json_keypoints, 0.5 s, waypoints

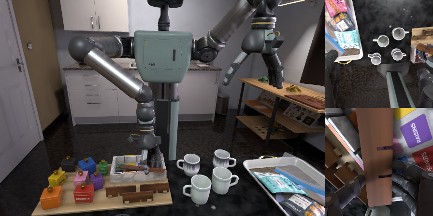R 504 -28 815, 29 10 -95, -92 31 -25, 42, tips 0 -31 145, 23 30 147, 0 29 146, -23 28 146. L 567 292 1205, 0 0 -100, 0 -100 0, 126, tips 0 76 145, 23 -74 147, 0 -74 147, -23 -74 147. Base. Camera 1136 40 1322, -93 -3 -35, -4 100 2
{"right": {"points": [469.8, -40.1, 929.1, 532.9, -37.4, 822.5, 476.0, -18.3, 807.3], "thumb": [0.0, -30.7, 144.7], "index": [23.0, 29.8, 146.7], "middle": [0.0, 28.9, 146.2], "ring": [-23.0, 28.3, 146.3]}, "left": {"points": [567.5, 292.5, 1325.2, 567.3, 219.4, 1205.3, 567.3, 365.5, 1205.2], "thumb": [0.0, 75.7, 144.9], "index": [23.0, -74.1, 146.5], "middle": [0.0, -74.1, 146.5], "ring": [-23.0, -74.0, 146.5]}, "base": [0.0, 0.0, 0.000]}

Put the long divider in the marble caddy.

{"right": {"points": [471.0, -39.3, 935.8, 524.0, -34.0, 826.2, 485.4, -21.2, 816.2], "thumb": [0.0, -24.1, 143.2], "index": [23.0, 25.4, 146.0], "middle": [0.0, 25.4, 145.6], "ring": [-23.0, 25.0, 145.7]}, "left": {"points": [567.4, 292.4, 1325.2, 567.2, 219.4, 1205.2, 567.2, 365.5, 1205.3]}, "base": [-0.1, -0.1, 0.000]}
